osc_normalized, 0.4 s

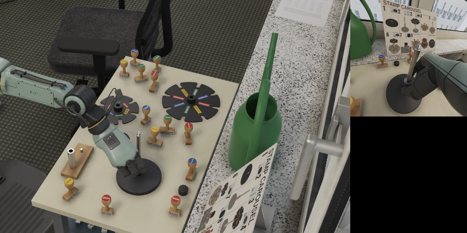R 606 79 793, 22 34 -91, 85 -52 1, 15, tips 19 33 149, 20 80 150, 8 53 90, -13 48 80. Camera 1156 -827 2032, -31 64 -70, 88 47 4

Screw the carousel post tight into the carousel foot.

[-0.005, 0.003, 0.000, 0.005, 0.013, 0.002, 0.87, 0.002, 0.029, 0.000, 0.006, -0.027, 0.000, 0.000, 0.000, 0.000, 0.000, 0.000, 0.000]
